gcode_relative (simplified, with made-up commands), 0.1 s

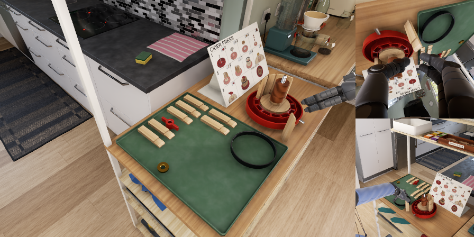R 574 -450 197, 58 35 -73, -14 93 33, 22, tips 0 -23 176, 15 22 178, -15 22 178. Base. Camera 295 295 736, 61 -38 -69, -53 -85 -1

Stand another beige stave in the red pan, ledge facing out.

G91 G1 X2.7 Y4.2 Z-0.6 A-1.2 B4.6 C-3.8 S14.6
M100 (thumb) 0.0 2.8 -1.0
M100 (index) 0.0 -3.7 -1.0
M100 (middle) 0.0 -1.7 -1.0
